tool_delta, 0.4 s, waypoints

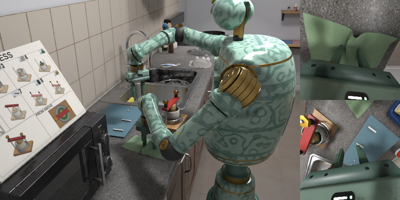R -79 540 1359, 0 100 0, -90 0 -45, 38. L -28 712 1148, 0 100 -1, 86 0 -51, 42. Base. Camera 726, -1 39 92, 100 4 0

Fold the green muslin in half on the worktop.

R500500500 L499500504500500499495 B500500500
